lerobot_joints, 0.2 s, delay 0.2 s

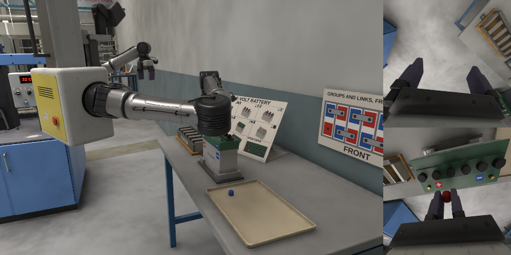R joints 73 77 -61 124 93 -102 76, 393 -384 216, 0 0 -100, -49 -87 0, 18. L joints 100 39 -71 88 97 -115 52, 549 232 368, 0 0 -100, 0 -100 0, 94. Torso joints 280. Base. Camera -394 -1016 477, 70 66 -27, 68 -74 -3
{"right_j1.pos": 72.5, "right_j2.pos": 76.7, "right_j3.pos": -61.0, "right_j4.pos": 123.9, "right_j5.pos": 93.3, "right_j6.pos": -102.3, "right_j7.pos": 75.6, "right_grip.pos": 19, "left_j1.pos": 99.5, "left_j2.pos": 38.7, "left_j3.pos": -71.1, "left_j4.pos": 88.3, "left_j5.pos": 97.3, "left_j6.pos": -115.0, "left_j7.pos": 52.4, "left_grip.pos": 100, "t1.pos": 280.4, "forward.pos": 0.0, "left.pos": 0.0, "turn_left.pos": 0.0}

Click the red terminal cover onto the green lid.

{"right_j1.pos": 72.6, "right_j2.pos": 69.8, "right_j3.pos": -63.7, "right_j4.pos": 122.6, "right_j5.pos": 90.2, "right_j6.pos": -101.6, "right_j7.pos": 80.5, "right_grip.pos": 10, "left_j1.pos": 99.5, "left_j2.pos": 38.8, "left_j3.pos": -71.1, "left_j4.pos": 88.3, "left_j5.pos": 97.4, "left_j6.pos": -114.9, "left_j7.pos": 52.5, "left_grip.pos": 100, "t1.pos": 280.0, "forward.pos": 0.1, "left.pos": 0.1, "turn_left.pos": 0.0}
